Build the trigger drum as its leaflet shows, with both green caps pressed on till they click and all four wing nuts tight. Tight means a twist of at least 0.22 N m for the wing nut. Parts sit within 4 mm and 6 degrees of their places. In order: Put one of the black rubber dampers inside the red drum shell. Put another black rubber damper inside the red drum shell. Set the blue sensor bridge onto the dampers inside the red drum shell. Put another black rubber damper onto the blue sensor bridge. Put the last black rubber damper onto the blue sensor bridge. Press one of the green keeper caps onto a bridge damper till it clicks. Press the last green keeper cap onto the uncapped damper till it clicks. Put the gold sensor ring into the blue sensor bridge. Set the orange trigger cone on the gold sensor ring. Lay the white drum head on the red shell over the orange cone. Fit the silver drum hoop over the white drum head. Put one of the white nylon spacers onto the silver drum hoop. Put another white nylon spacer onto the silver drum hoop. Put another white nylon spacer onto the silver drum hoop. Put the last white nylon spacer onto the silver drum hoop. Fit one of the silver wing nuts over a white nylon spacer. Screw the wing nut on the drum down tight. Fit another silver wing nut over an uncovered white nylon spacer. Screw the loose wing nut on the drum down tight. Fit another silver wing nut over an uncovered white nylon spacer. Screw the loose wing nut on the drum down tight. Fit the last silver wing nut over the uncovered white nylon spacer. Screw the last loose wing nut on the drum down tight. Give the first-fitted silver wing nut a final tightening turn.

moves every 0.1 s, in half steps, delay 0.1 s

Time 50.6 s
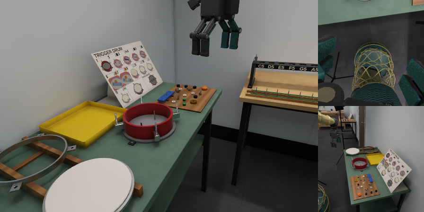C526 R538527389500600500580500561112e648431421

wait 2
R500500503 B500500502
R500500506 B499500504
R502500507500502500500 B498500506
R503498508 B498500508
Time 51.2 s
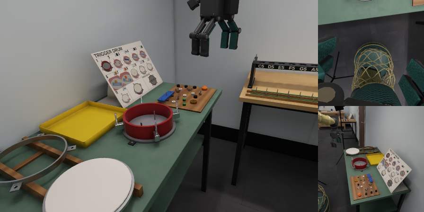C526 R538527389500600500579500561112e647431421

R504498511500502500500 B498500509
R502500515500504500500 B498500511
R505500518500504500500 B497500513
R507500519500504500500 B497500514
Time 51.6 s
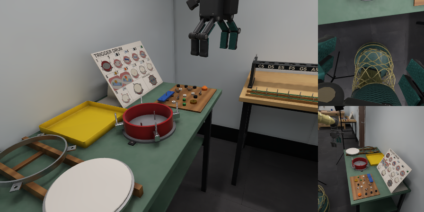C526 R537527388500600500579500561112e646431421

R509500524500504500500 B497500515
R509500529500506500500 B496500517
R509500532500506500500 B496500519
R512498532500506500500e517502517 B496500520
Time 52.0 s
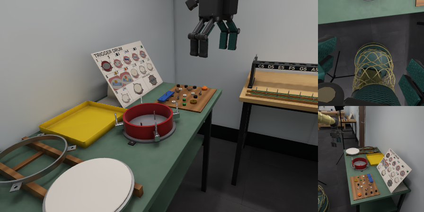C526 R536527387500600499578501562112e645431421

R511500536501508498500e518504519 B495500520
R513500540501508498500 B495500521
R514498539500508500500 B495500522
R515498540502508501500 B495500523
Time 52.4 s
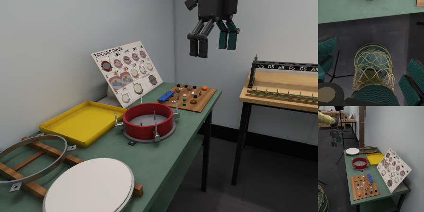C526 R536527386500600499578500563112e644431423

R516500543502508501500 B495500524
R516500543500510500500e524502521 B495500524
R516500546500510500500e523504523 B494500524
R517500547501510498500e525502520 B494500525
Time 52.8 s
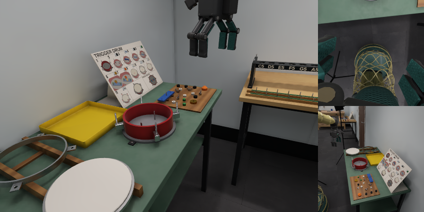C526 R535527385500600500578501563112e643431424

R519498546501510498500 B495500525
R516500546500510500500 B495500524
R515500547500510500500 B494500523
R517498547500510500500 B494500523
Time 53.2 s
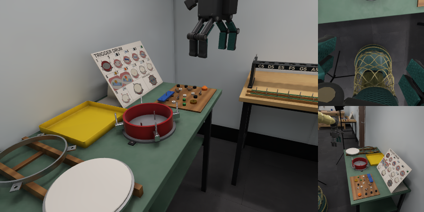C526 R535527385500600499578500563112e643432426

R519498546500508500500e528504522 B495500523
R517500544501508498500e526506522 B495500522
R516502543501510498500e525504520 B495500521
R517500541500510500500 B496500520
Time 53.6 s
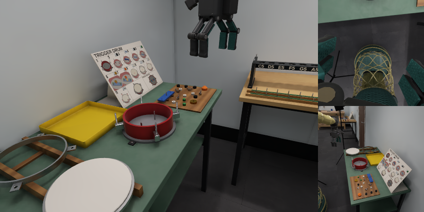C526 R536527386500600499578500563112e643433428

R515498540502508501500 B496500519
R514500539502508501500 B496500517
R515500534500508500500 B496500516
R515498532500506500500e520506517 B497500515
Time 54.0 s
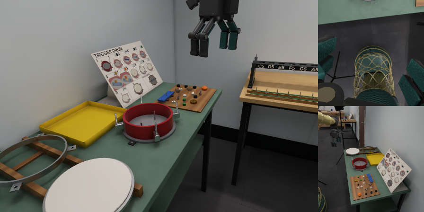C526 R537527387500600500578501562112e643433430

R512498532501506498500e518506516 B497500513
R512500529501506498500 B497500512
R512500523500506500500 B498500510
R510498519500504500500 B498500508
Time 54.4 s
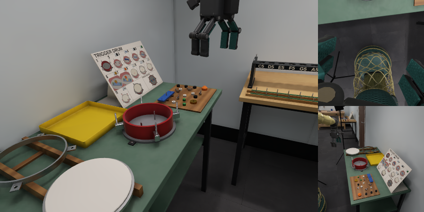C526 R537527388500600500579500562112e644434432

R507500519500504500500 B499500506
R508500515500504500500 B499500505
R506500511
R506500508501502498500
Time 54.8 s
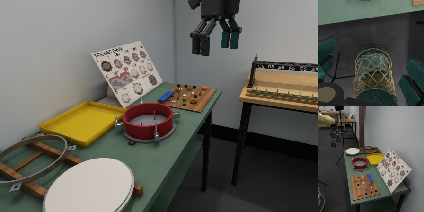C526 R538527389500600499580501561112e645434433

R505500507
R503500505500502500500
hold
hold
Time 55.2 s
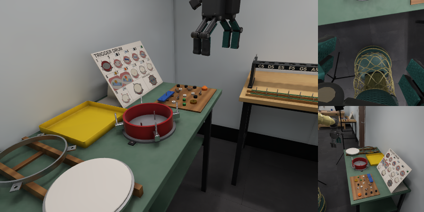C526 R539527390500600500580500559112e646434433

hold
hold
R500500500
R499500502500498500500
R496502505500496500500
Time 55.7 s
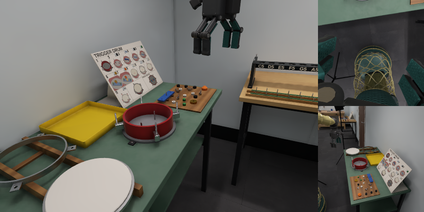C526 R539527391500600500580500560112e646434433

R495504509498494499500e499500502
R494506513498492499500e497500500
R491506516497490500500e496502502
R489508522497488500500e497504503
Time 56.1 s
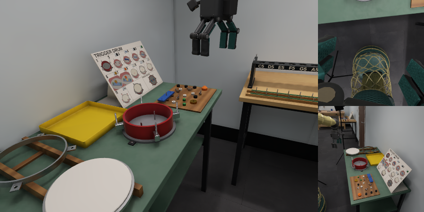C526 R538528393501600499577500564112e646434434

R488510526497486500500e495504503
R488512529497484500500e493504505
R485514532496482499500e492504503
R486516538496480499500e490506505
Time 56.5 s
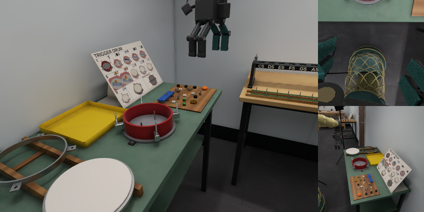C526 R536531399501600496569502572112e645435435

R484516542497480500500e492506506
R485518545497478500500e492506506
R485520548496476502500e490506505
R484522552496474502500e490506505
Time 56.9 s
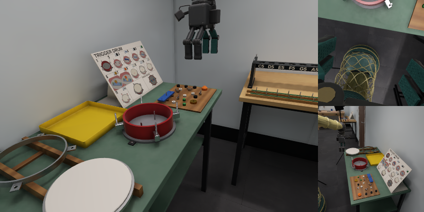C526 R532535409502600493556505582112e643437436

R484522558496472502500e489508506
R484524561497472503500e489508506
R487524563497472503500e489508506
R490526566497470503500e489508506
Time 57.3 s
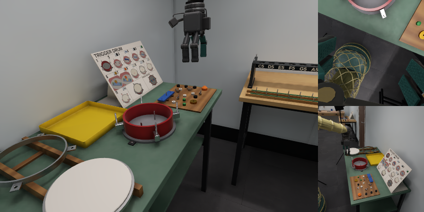C526 R529540422503599490538508592112e640439438

R490528569498468506500e489508506
R492528573498468506500e489508506
R494526574499468504500e489510506
R495526575500468506500e489510506
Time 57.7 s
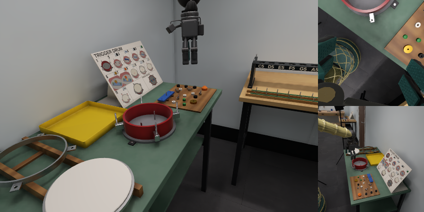C526 R527546437502599488514512598112e638441440

R498528578500466506500e489508506
R503528579500466506500e488508505
R505528579500468506500e489508506
R508526579503468505500e489508506
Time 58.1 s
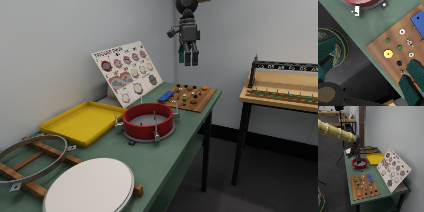C526 R528552455501599487488513598112e635444442

R510526580503466505500e490508505
R511526579503466505500e489510504
R514524578503468505500e490508505
R515520577505468504500e490508505
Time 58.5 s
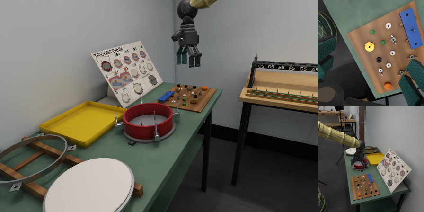C526 R530558472500599488463511592112e633446444

R518518574506470505500e490508505
R518518571506470505500e492508503
R520518568506470502500e492508503
R522516567506472502500e490508505
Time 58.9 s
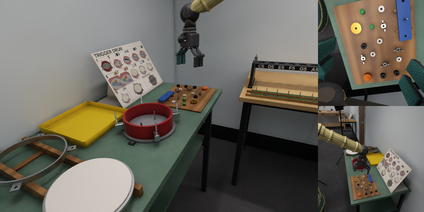C526 R534562489499600491442507581112e631449446

R521514561506474502500e492506503
R521510558506474502500e492506503
R521510552506476502500e493506502
R520508550506478500500e493506502
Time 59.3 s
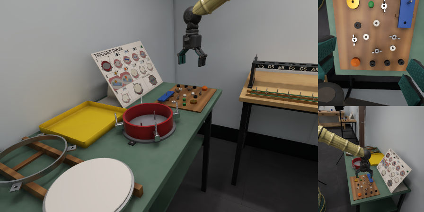C526 R539565502499600494426503568112e630451447

R519506546506480500500e493504502
R518506540506482500500e495504503
R515504534504484501500e496504502
R515502532504486501500e494504500
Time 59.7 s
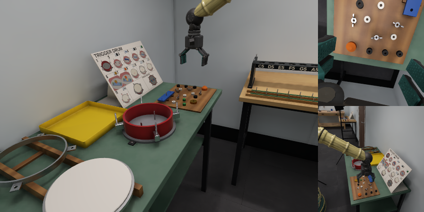C526 R543567512500600497417501556112e628452448

R512502526503488500500e494502500
R510502519503492500500e496502502
R507502514503494500500e497502500
R505500510503496500500
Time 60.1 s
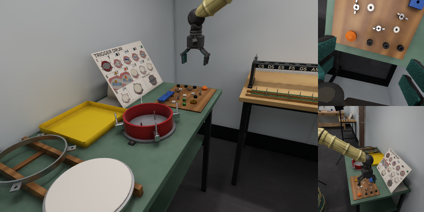C526 R546568517500600499413500549112e628453449

hold
hold
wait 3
R500498497
R500498497500498500500
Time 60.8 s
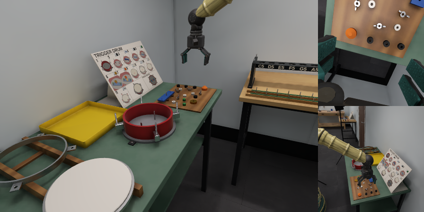C526 R546568518500600500412500548112e628453449

hold
hold
R498518499500500500460
R500542497500500500460
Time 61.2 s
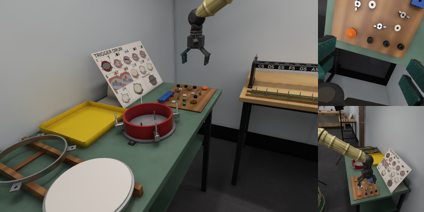C526 R546568518500600500412500547112e628453449

R500568497498500499460
R498580499500500500460
R498574499500500500460
R500554497500500500467
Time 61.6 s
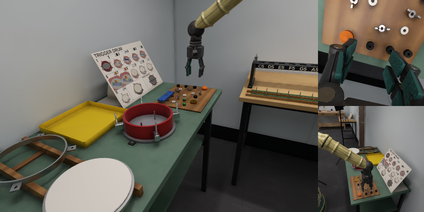C526 R546583518500600500412500547053e624458452

R500532497
R500516497
hold
R500500500
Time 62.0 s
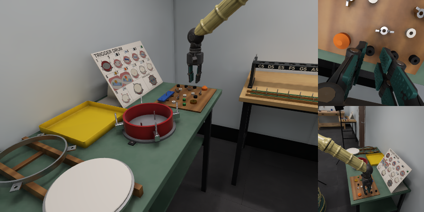C526 R546590518500600499412501547026e622462455

hold
hold
R501512498
R503526497
R503536497502500501500
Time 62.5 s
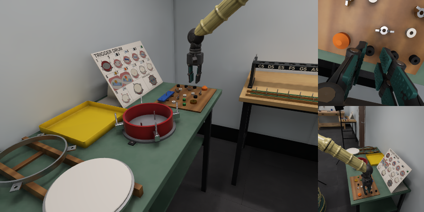C526 R546591518500600500412501547026e622463455

R503538497
R501530498
R501520498
hold
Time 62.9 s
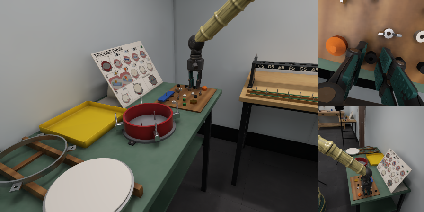C526 R547599517500600500412500547026e620466457

R501502498
R500500500500502500474
hold
R498500499500500500500
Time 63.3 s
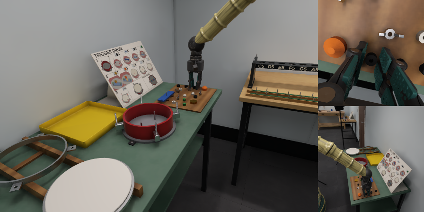C526 R547600518500600500412500548020e619466457

hold
hold
hold
R501478498
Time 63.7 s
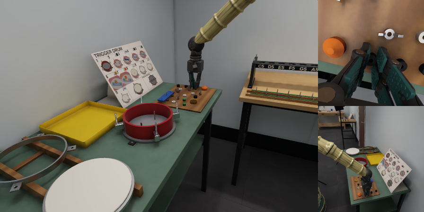C526 R547600517500600500412500547014e619466457

R501454498
R500424497
R495408490e516454469
R481410467
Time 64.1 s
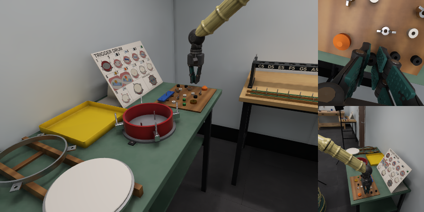C526 R547588517499600500412499548014e622462455

R465428440
R453458420
R444480412
R443496408
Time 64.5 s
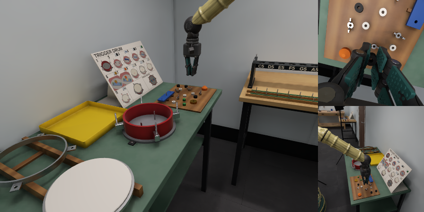C526 R538575504500600501412500548014e621452445

R441500406
R444500406
R442498405
R442498405e457492446
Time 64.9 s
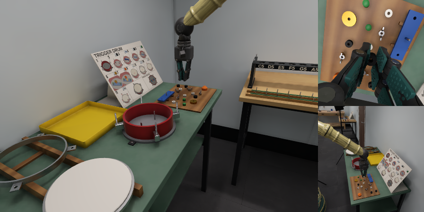C526 R526575484500600500412500548014e613449434

R444500406
R444500406
R443498408
R443500408
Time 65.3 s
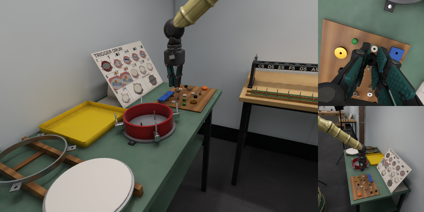C526 R513575463500600500412500548014e603447423

R444500406
R444500406
R444500406e458506442
R444500406
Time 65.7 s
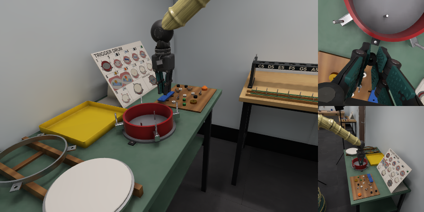C526 R500575443500600500412500548014e595448411

R441500406500500500500
R441500406
R444504409
R447514411
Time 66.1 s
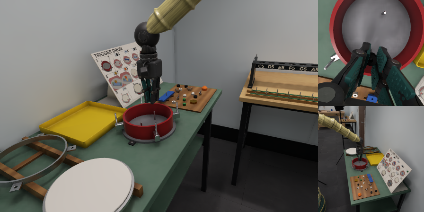C526 R487575423500600501412500548014e586450399

R452528421
R468540448
R486544477
R497532495
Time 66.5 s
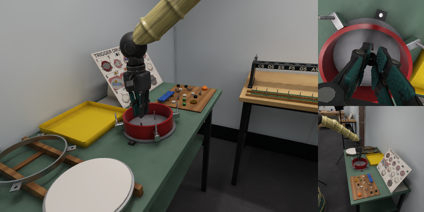C526 R478582409500600501412500548014e577456390

R501518498
R500506500
hold
R500500500
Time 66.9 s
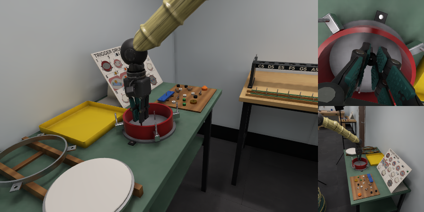C526 R478586408500600500412500548014e575458390

hold
hold
R500508500
R499518502
R499524502e488512495
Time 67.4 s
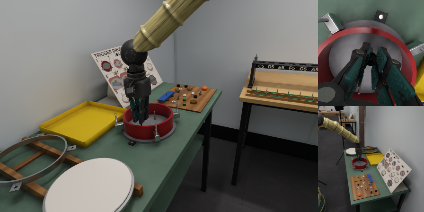C526 R478587408500600500412500548014e575458390

R500522500
R501514498
hold
R500500500
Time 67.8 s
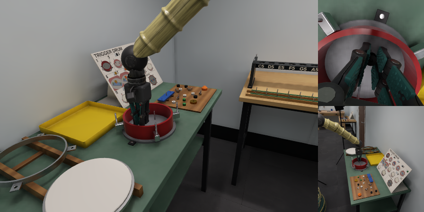C526 R478591408500600500412500547014e573460390

hold
R500500500
R500512500
R500524500
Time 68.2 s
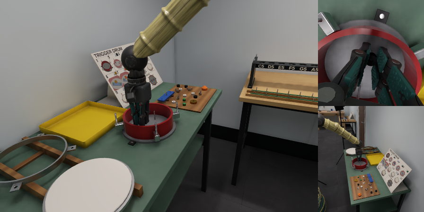C526 R478591409500600500412500547015e573460390

R500532500
R500532500
R500524500
R500516500500500500511
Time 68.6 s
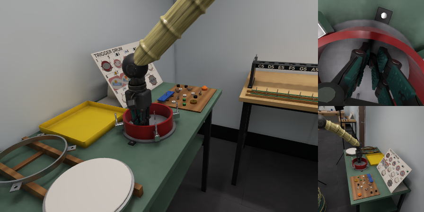C526 R478598408500600500412500547015e571464391

hold
hold
hold
hold
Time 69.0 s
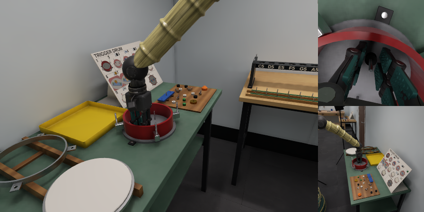C526 R478599409500600500412500547026e570465391

hold
R501484498
R501462498
R500434500
R502420504
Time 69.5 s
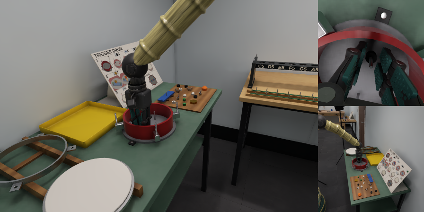C526 R478596408500600500412500547026e571463391

R508416521
R517424544
R526446571e534474535
R532472589e529486546
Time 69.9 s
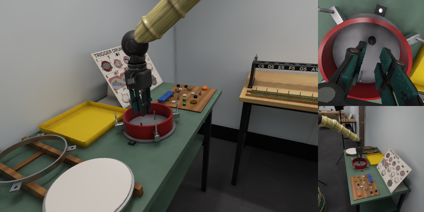C526 R480578413500600500412500547026e579454392

R535492597e526496555
R535498600e525500556
R536498598e524502558
R535498597e524502555
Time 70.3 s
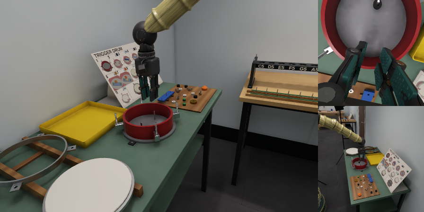C526 R487575434500600500412500547026e585452404

R536500598e524506555
R536500598e524508555
R536500598e524510555
R535500597e525512554
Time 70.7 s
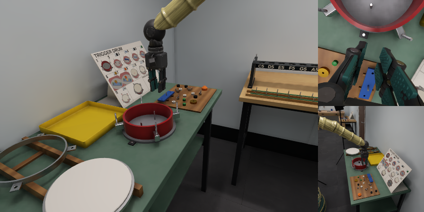C526 R496575455500600500412500548026e591453416

R535500597e523514552
R535500600e523516552
R535498597e523518552
R535498597e523520549
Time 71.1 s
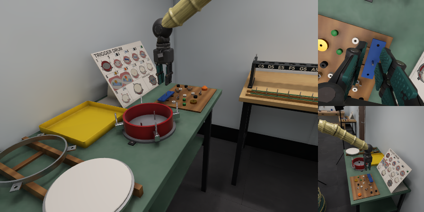C526 R504575477500600500412500548026e597457428

R535500597e522522548
R536500598e520524550
R536500598e520526550
R535500597e522530548
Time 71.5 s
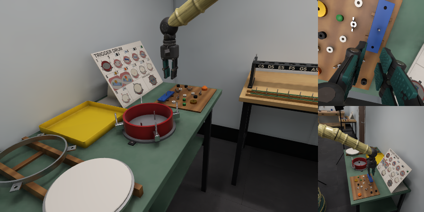C526 R512575498500600500412500548026e602462440

R535506597e517536547
R535516594500500500500e513540546
R528534580
R521552558
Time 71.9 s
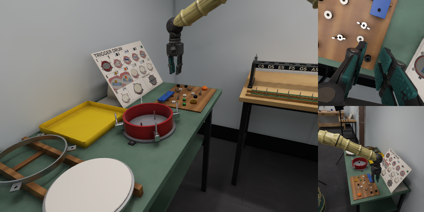C526 R520576520500600499412501548026e606469451

R511556530
R505548510
R500530500
R498514499
